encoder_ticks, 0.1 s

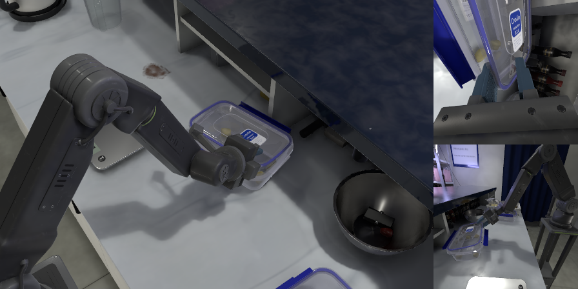R joints -10 38 118 -17 -29 102, 525 73 118, 74 28 -61, 59 15 79, 30. Camera 78 -439 936, 38 54 -75, 81 -58 -1
1932,2479,3394,1854,1716,3212,30

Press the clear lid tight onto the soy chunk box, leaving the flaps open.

1932,2468,3374,1803,1809,3267,30
